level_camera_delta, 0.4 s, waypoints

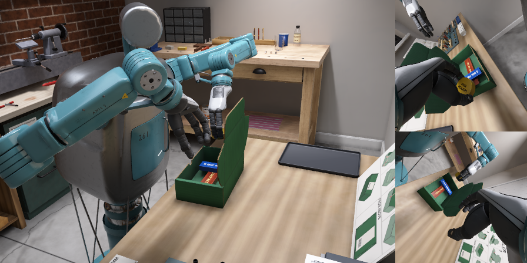R -16 341 707, 32 94 -13, 36 0 93, 62, tips 15 8 124, 21 85 125, 5 85 125. L 49 440 1009, 8 100 -1, 17 0 99, 45, tips 15 -15 125, 21 -76 125, 4 -75 125. Base. Camera 563, -2 40 92, 100 4 0

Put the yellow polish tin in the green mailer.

R500500500500500500501t500500500i500500500m500500500 L457512388499520500485t501489499i500507499m500504499 B500500500
